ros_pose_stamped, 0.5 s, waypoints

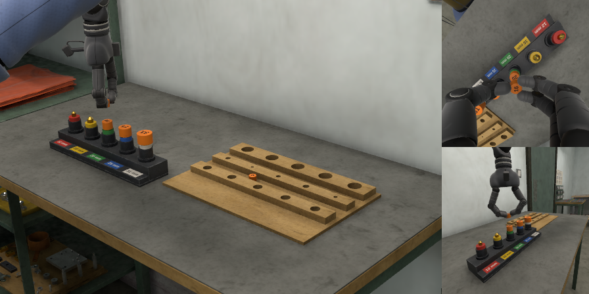R 612 77 148, 0 0 -100, 62 78 0, 10, tips 0 -19 158, 15 13 160, -15 14 160. Camera -223 -1445 751, 57 72 -39, 78 -63 -4
pose: {position: {x: 0.6116, y: 0.0770, z: 0.1477}, orientation: {x: 0.329, y: 0.944, z: -0.002, w: 0.001}}
gripper: {position: 0.0100}
thumb: {thumb_x: 0.0000, thumb_y: -0.0189, thumb_z: 0.1581}
index: {index_x: 0.0152, index_y: 0.0128, index_z: 0.1603}
middle: {middle_x: -0.0152, middle_y: 0.0143, middle_z: 0.1605}

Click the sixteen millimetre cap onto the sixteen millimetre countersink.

pose: {position: {x: 0.6015, y: 0.1425, z: 0.1390}, orientation: {x: 0.367, y: 0.930, z: 0.001, w: -0.002}}
gripper: {position: 0.0000}
thumb: {thumb_x: 0.0000, thumb_y: -0.0169, thumb_z: 0.1581}
index: {index_x: 0.0152, index_y: 0.0081, index_z: 0.1579}
middle: {middle_x: -0.0152, middle_y: 0.0093, middle_z: 0.1575}
